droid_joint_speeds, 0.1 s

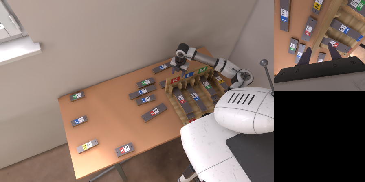R joints 66 101 -81 106 -77 96 94, 704 -94 209, 0 0 -100, -78 -62 0, 56. Torso joints 686. Base. Camera 11 432 1322, 51 -17 -84, -38 -93 -5

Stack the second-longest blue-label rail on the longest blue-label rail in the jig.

[-0.55, 0.11, -0.11, -0.15, 0.02, -0.09, 1.04, 0.49, -0.009, 0.000, 0.000, 0.00]
